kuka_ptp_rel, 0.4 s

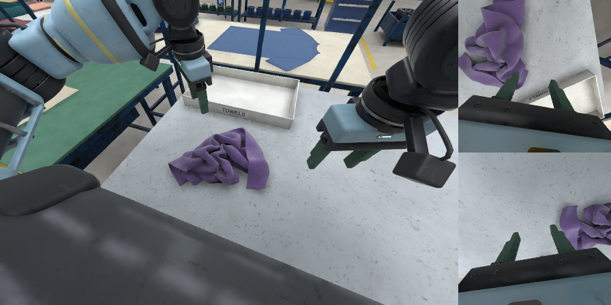R joints 137 32 -85 118 104 -96 66, 419 -106 166, 7 -2 -100, -35 94 -4, 62. L joints 127 45 -78 103 94 -103 17, 517 226 154, 5 0 -100, 67 74 4, 61. Torso joints 341. Base. Head 20 54. Camera 204 25 412, 55 20 -81, 34 -94 0

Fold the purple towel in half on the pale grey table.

R: PTP_REL {A1 -0.74, A2 -8.19, A3 -1.90, A4 -2.62, A5 -0.23, A6 3.18, A7 7.89}
R: GRIP(55.7)
L: PTP_REL {A1 -1.85, A2 -3.58, A3 -1.27, A4 -4.36, A5 -1.78, A6 1.43, A7 -4.06}
L: GRIP(54.0)
